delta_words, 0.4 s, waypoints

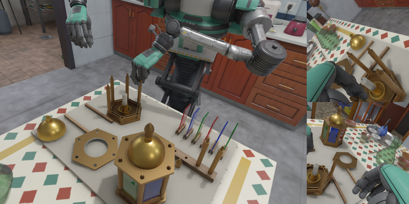R -226 270 721, 25 96 -9, 3 -10 -99, 30, tips 15 24 124, 21 69 126, 4 69 125, -12 70 122, -28 72 109. L -16 364 619, -4 100 -1, 83 4 56, 5, tips 15 -35 124, 23 -52 125, 6 -57 125, -10 -43 56, -22 -42 51. Base. Camera 515, 6 60 80, 99 -10 0

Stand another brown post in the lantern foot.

R right 0 close 1t500501500i500500500m500500500r500500500 L right 1 down 7 away 1 tipaway 0 close 5t500489497i499505498m500507497r500500500l501501501 B500500500
